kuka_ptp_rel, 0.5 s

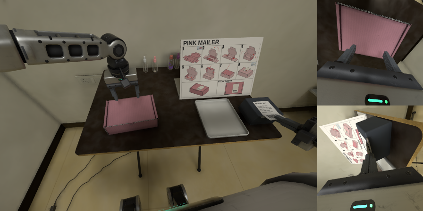R joints 47 101 -119 86 -117 -59 116, 289 -564 86, 93 20 -31, -32 4 -95, 0. L joints 97 12 -111 75 102 -73 59, 501 40 137, 0 0 -100, 1 100 0, 80. Torso joints 379. Base. Head -12 50. Camera 115 -16 511, 63 -13 -77, -21 -98 0

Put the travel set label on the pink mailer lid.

R: PTP_REL {A1 -0.15, A2 10.48, A3 4.98, A4 8.01, A5 -7.00, A6 3.39, A7 4.33}
R: GRIP(0.0)
L: PTP_REL {A1 0.91, A2 -0.18, A3 -1.17, A4 0.15, A5 1.18, A6 0.71, A7 -0.18}
SET_torso({t1 -1.3})
